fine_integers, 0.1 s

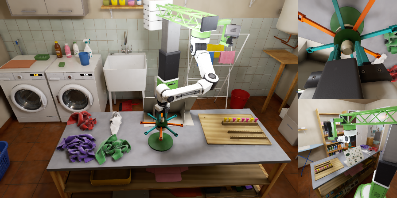R 610 -476 230, 0 0 -100, 16 -99 0, 42. Base. Camera 1477 -1005 1074, -74 37 -56, 44 90 0
60981,-47576,22991,-31299,-2458,19,4228,0,0,0

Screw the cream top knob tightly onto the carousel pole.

60933,-47513,22953,-29820,-9827,29,2828,4,3,0
